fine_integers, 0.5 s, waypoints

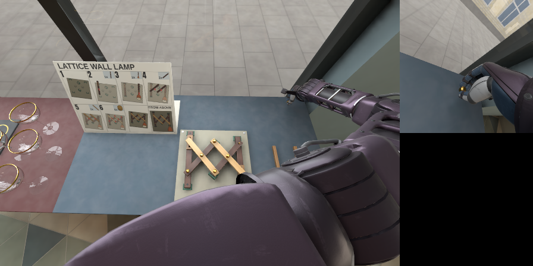R 390 -594 51, 0 -1 -100, 67 -74 1, 7, tips 12 29 104, 21 49 105, 5 49 105, -8 34 49, -18 34 44. Base. Head -22 63. Camera 109 -29 657, 42 -17 -89, -38 -92 0
38959,-59437,5141,29218,11336,-84,719,1215,2911,10423,2071,4866,10507,542,4913,10487,-818,3421,4877,-1801,3394,4386,0,0,0,-3901,10983

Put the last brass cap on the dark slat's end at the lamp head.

34602,-45435,6780,27193,15783,11,0,1449,4013,10025,1847,4272,10305,442,4413,10287,-819,3497,4811,-1793,3465,4316,1,3,1,-3894,10983
